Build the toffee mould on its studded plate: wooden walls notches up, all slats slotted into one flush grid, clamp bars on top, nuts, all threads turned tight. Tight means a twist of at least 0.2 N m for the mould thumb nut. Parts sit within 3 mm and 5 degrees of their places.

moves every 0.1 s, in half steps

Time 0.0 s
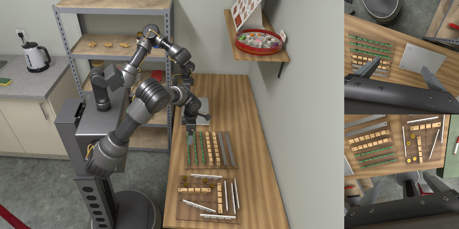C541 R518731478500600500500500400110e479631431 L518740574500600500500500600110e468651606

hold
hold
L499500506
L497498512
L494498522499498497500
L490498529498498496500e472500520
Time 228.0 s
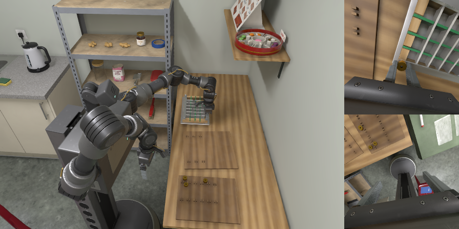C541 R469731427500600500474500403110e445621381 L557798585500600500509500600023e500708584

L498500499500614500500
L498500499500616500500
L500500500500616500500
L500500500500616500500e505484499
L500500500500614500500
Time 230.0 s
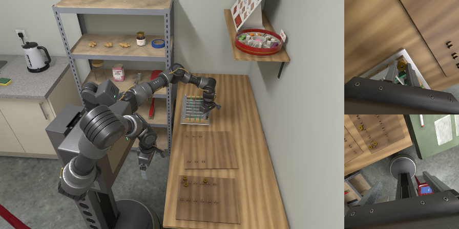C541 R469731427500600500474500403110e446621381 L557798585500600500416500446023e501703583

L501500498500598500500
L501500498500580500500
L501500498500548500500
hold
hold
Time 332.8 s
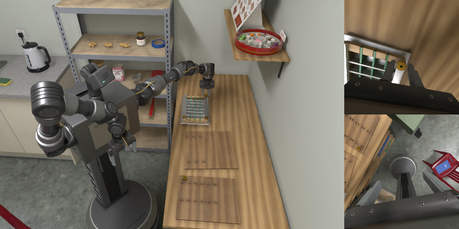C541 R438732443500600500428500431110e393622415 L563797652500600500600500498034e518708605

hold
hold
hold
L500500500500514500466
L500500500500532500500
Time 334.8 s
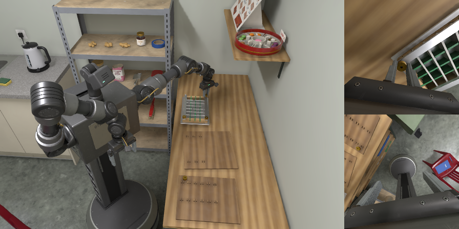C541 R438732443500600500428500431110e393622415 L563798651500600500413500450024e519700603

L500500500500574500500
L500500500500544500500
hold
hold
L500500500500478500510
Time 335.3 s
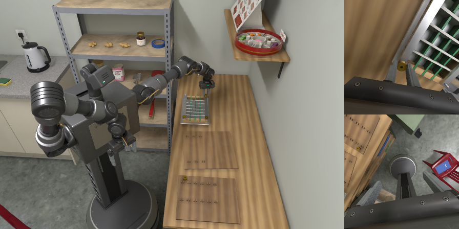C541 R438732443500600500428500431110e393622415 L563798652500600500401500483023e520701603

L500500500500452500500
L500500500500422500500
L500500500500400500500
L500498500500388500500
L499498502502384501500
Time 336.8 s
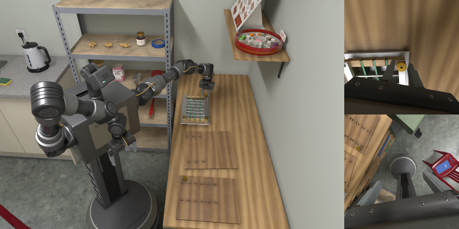C541 R438732443500600500428500431110e393622415 L563798652500600500597500476033e517706606

L498498499500386500500
L501498498500386500500
L500500500500386500500e501502498
L500500500500386500500
L497498501500386500500e499496502
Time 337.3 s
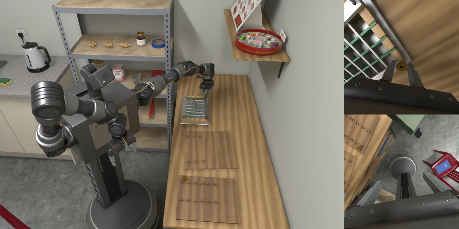C541 R438732443500600500428500431110e393622415 L563798652500600500572500569033e518709605

L498498499500386500500
L498500499500386500500e498500499
L501500498500390500500
L500498500500402500500e500496500
L501498498498420499500
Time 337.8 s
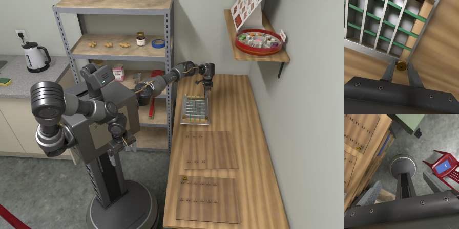C541 R438732443500600500428500431110e393622415 L563798652500600501492499600033e518709605

L497500501500452500500
L500500500
hold
hold
L500500500500516500467
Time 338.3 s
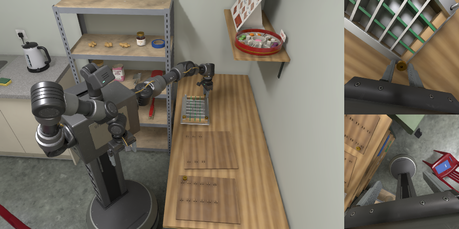C541 R438732443500600500428500431110e393622415 L563798652500600500464500593033e518709605

L500498500500536500500
L498498499500562500500
L497498501500584500500
L499498502500602500500
L499498502500612500500
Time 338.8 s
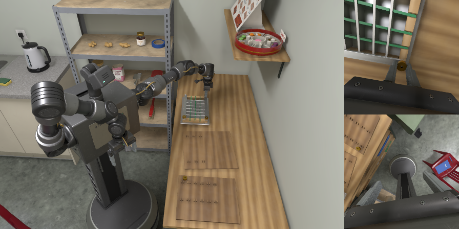C541 R438732443500600500428500431110e393622415 L563798651500600500521500598023e518706605

L499498502500616500500
L499498502500616500500
L499498502500616500500
L499498502500618500500
L499498502500618500500
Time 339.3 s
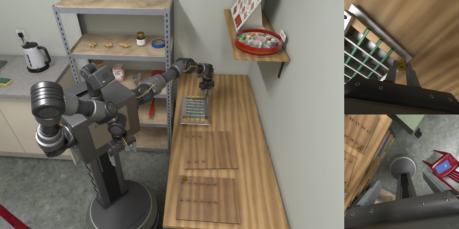C541 R438732443500600500428500431110e393622415 L563798651500600500595500532023e517702605

L499498502500616500500
L501498503500616500500
L501498503500616500500
L501498503502618501500
L501498503502616501500
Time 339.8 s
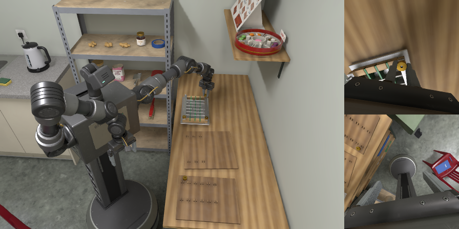C541 R438732443500600500428500431110e393622415 L563798651500600500576500435023e518700604

L501498503500616500500
L501498503500616500500
L502498501500618500500
L502498501501616498500
L502498501501618498500
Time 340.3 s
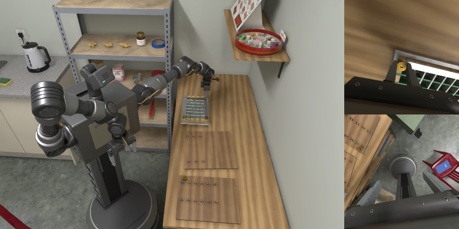C541 R438732443500600500428500431110e393622415 L563798652500600500484500401023e520702603

L502498501500618500500
L502498501500618500500
L502498501501614498500
L500498500500602500500
L500498500500580500500
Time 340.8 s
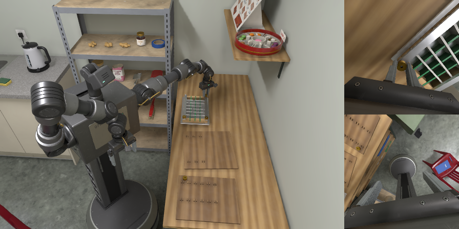C541 R438732443500600500428500431110e393622415 L563798652500600500408500460023e520707603

L500498500500546500500
L500498500500518500500
hold
hold
hold
hold
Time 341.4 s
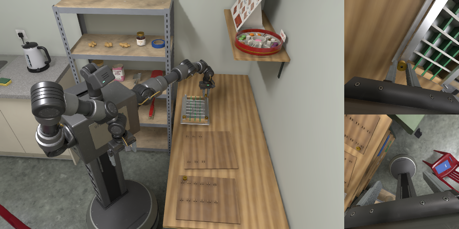C541 R438732443500600500428500431110e393622415 L563798652500600500402500480023e520707603

L501498498500478500510
L501498498500454500500
L500498500501424498500
L498500499500400500500
L498500499500388500500e501490498
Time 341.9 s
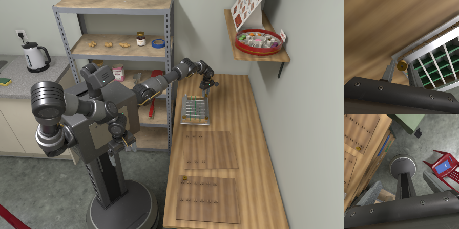C541 R438732443500600500428500431110e393622415 L563798652500600500430500429033e521705602

L501500498500388500500
L499500502500386500500
L500500500500386500500
L500498500500388500500
L500498500500388500500
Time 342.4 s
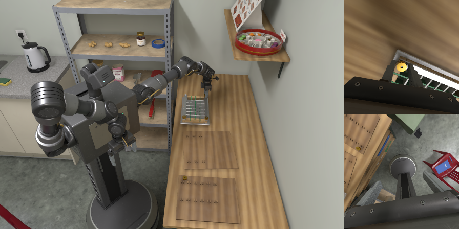C541 R438732443500600500428500431110e393622415 L563798652500600500522500402033e520702603

L498500499500386500500
L499500502502388501500
L499500502502388501500
L500500500500388500500
L500500500500386500500
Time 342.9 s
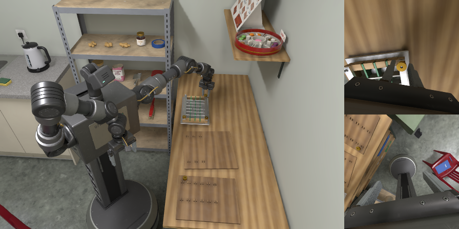C541 R438732443500600500428500431110e393622415 L563798652500600500594500466033e518700604

L500498500500388500500
L500498500500388500500
L500498500500388500500
L498500499500388500500
L498500499500388500500
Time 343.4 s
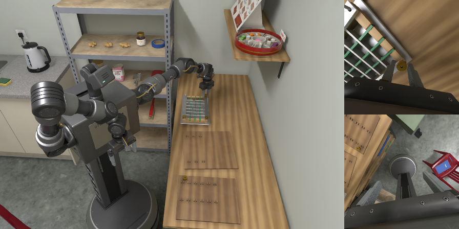C541 R438732443500600500428500431110e393622415 L563798651501600500580500561033e517702606

L499500502502388501500
L500500500500390500500
L501500498500402500500
L500500500500420500500
L500500500499454502500
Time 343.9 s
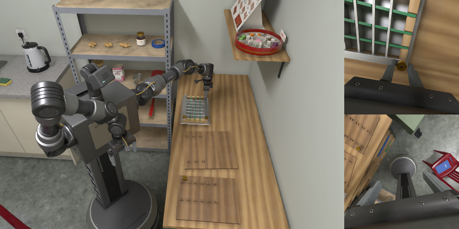C541 R438732443500600500428500431110e393622415 L563798652500600500508500600033e517706606

hold
hold
hold
L498500499500516500467
L498500499500534500500
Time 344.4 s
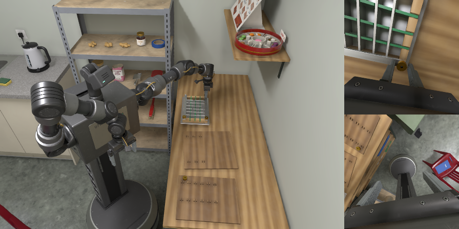C541 R438732443500600500428500431110e393622415 L563798651500600500512500599031e518706605

L499498502500560500500
L500498500501578498500
L500498500501596498500
L500498500500604500500
L500498500500608500500
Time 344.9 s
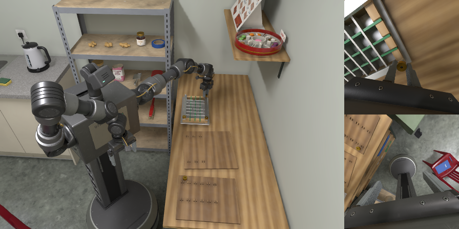C541 R438732443500600500428500431110e393622415 L563798652500600500577500563025e517703606

L500498500500608500500
L500498500502610501500
L500498500500610500500
L500498500500610500500
L500498500500608500500
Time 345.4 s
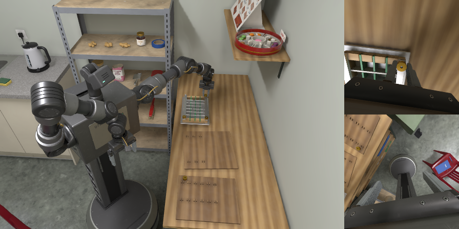C541 R438732443500600500428500431110e393622415 L563799652500600500596500472025e518701605

L500498500500608500500
L500498500500610500500
L500498500500610500500
L500498500500608500500
L500498500500608500500
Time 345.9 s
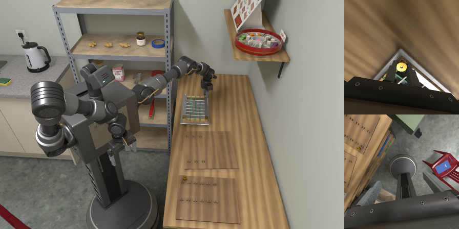C541 R438732443500600500428500431110e393622415 L563799652500600500531500405025e520701603

L500498500500608500500
L500498500500608500500
L500498500501610498500
L500498500501608498500
L500498500500608500500
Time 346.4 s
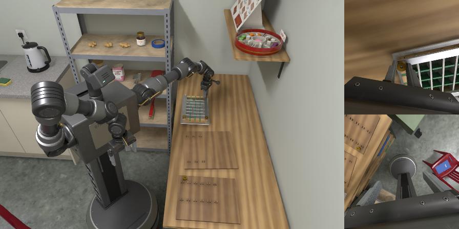C541 R438732443500600500428500431110e393622415 L563799652500600500440500420025e521704602

L500498500502610501500
L500498500502606501500
L500498500500592500500
L500498500500576500500
L500498500500544500500
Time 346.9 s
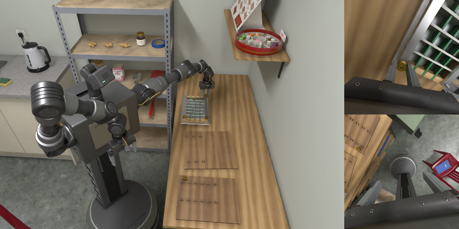C541 R438732443500600500428500431110e393622415 L563799651500600500401500488025e520708603

hold
hold
hold
L500498500500500500500
L500498500500496500510
L500498500500478500508
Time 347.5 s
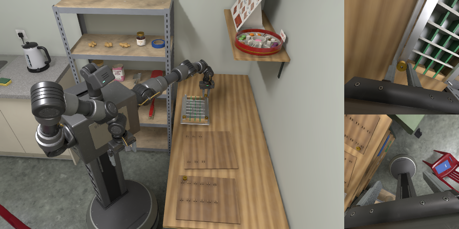C541 R438732443500600500428500431110e393622415 L563798652500600500401500489034e520708603

L500498500500454500500
L497500501500424500500
L500500500500400500500
L500500500500388500500
L500498500500386500500
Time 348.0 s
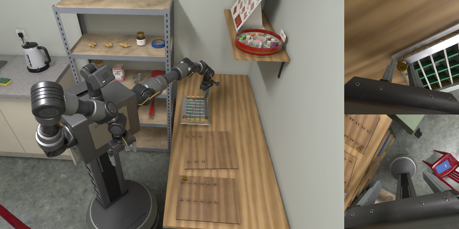C541 R438732443500600500428500431110e393622415 L563798652500600500437500422033e521704602

L498498499500388500500
L498500499500388500500
L499500502500386500500
L500500500500386500500
L499498502502386501500
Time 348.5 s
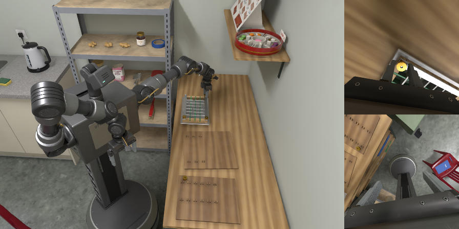C541 R438732443500600500428500431110e393622415 L563798652500600499522499403033e519701603

L500498500502386501500
L500500500500386500500
L500500500501386498500
L499500502500386500500
L500500500500386500500
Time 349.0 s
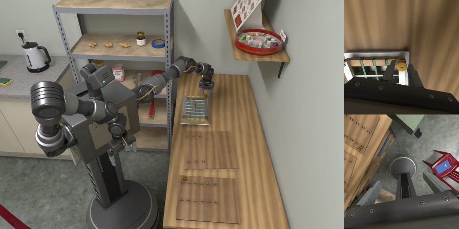C541 R438732443500600500428500431110e393622415 L563798652500600500597499477033e517701605

L500500500500386500500
L500500500502386501500
L500500500500386500500
L498500499500388500500
L498498499500386500500
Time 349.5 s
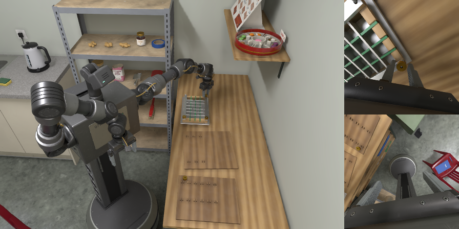C541 R438732443500600500428500431110e393622415 L563798652500600500571499570033e517704606

L500500500499388502500
L500500500500402500500
L500500500500422500500
L500498500500454500500
L500498500500482500500
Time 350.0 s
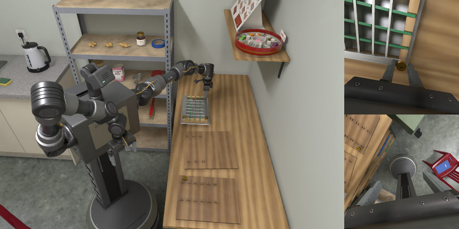C541 R438732443500600500428500431110e393622415 L563798652500600500512500599033e517707605

hold
hold
L500500500500518500467
L500500500500538500500
L498500499500564500500
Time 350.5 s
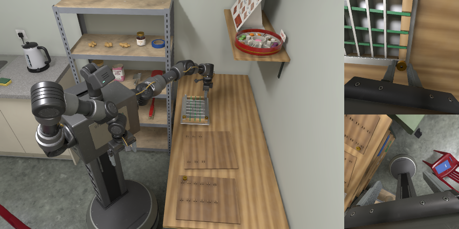C541 R438732443500600500428500431110e393622415 L563798652500600500528500596024e517707605

L498498499500584500500
L499498502500602500500
L499498502500612500500
L499498502500616500500
L499498502500618500500
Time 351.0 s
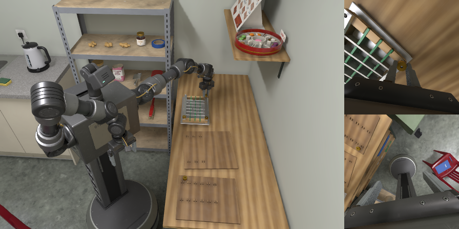C541 R438732443500600500428500431110e393622415 L563799651500600500594500534023e517703605

L499498502500616500500
L499498502500616500500
L500498500500618500500
L500498500500616500500
L500498500500614500500
